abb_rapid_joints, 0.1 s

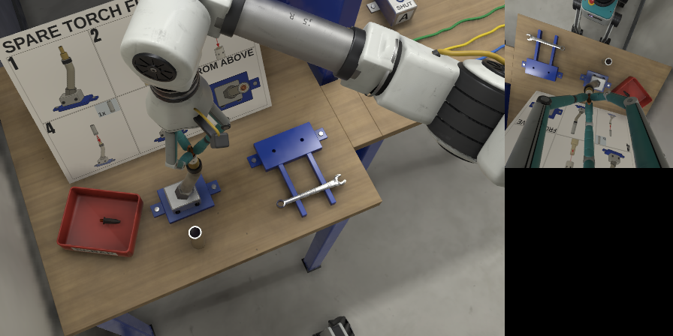R joints 56 7 -58 76 -130 103 154, 525 89 208, 0 0 -100, 17 99 0, 5, tips 0 -8 199, 7 5 199, -8 5 199. Torso joints 488. Camera 183 125 980, 34 -14 -93, -35 -94 1
MoveAbsJ [56.5,6.6,-58.4,75.6,-130.4,103.3,154.1], vmax, fine, tool0;
g_MoveTo 5.1;
Set_thumb [0.0,-8.4,199.0];
Set_index [7.4,5.0,199.2];
Set_middle [-8.0,5.1,199.0];
Set_torso [488.0];

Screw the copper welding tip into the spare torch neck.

MoveAbsJ [56.5,6.5,-58.4,75.6,-130.5,103.2,154.2], vmax, fine, tool0;
g_MoveTo 7.6;
Set_thumb [0.0,-9.8,199.1];
Set_index [8.7,6.0,199.2];
Set_middle [-9.5,6.1,199.1];
